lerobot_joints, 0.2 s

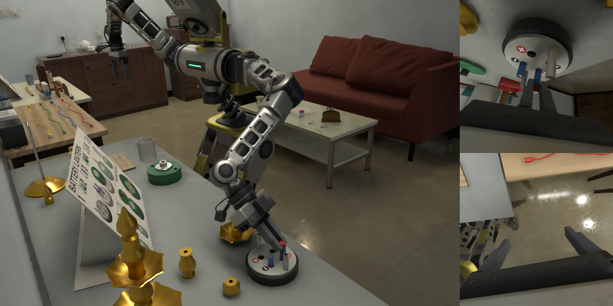R joints 142 11 94 111 42 64 72, 160 -553 275, 0 0 -100, 0 -100 0, 110. L joints 91 68 -123 70 -122 77 -59, 390 662 71, -17 68 -71, -97 -25 0, 13. Torso joints 357. Base. Camera 904 1127 614, -58 -70 -41, -75 66 -6
{"right_j1.pos": 142.4, "right_j2.pos": 10.7, "right_j3.pos": 93.5, "right_j4.pos": 110.5, "right_j5.pos": 42.2, "right_j6.pos": 63.5, "right_j7.pos": 72.3, "right_grip.pos": 100, "left_j1.pos": 90.7, "left_j2.pos": 68.2, "left_j3.pos": -123.3, "left_j4.pos": 70.0, "left_j5.pos": -122.3, "left_j6.pos": 76.9, "left_j7.pos": -59.5, "left_grip.pos": 12, "t1.pos": 357.3, "forward.pos": 0.0, "left.pos": 0.0, "turn_left.pos": 0.0}

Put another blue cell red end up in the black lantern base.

{"right_j1.pos": 142.4, "right_j2.pos": 10.7, "right_j3.pos": 93.5, "right_j4.pos": 110.5, "right_j5.pos": 42.2, "right_j6.pos": 63.5, "right_j7.pos": 72.3, "right_grip.pos": 100, "left_j1.pos": 89.8, "left_j2.pos": 67.8, "left_j3.pos": -123.3, "left_j4.pos": 69.4, "left_j5.pos": -122.1, "left_j6.pos": 76.2, "left_j7.pos": -59.1, "left_grip.pos": 0, "t1.pos": 357.3, "forward.pos": 0.0, "left.pos": 0.0, "turn_left.pos": 0.0}
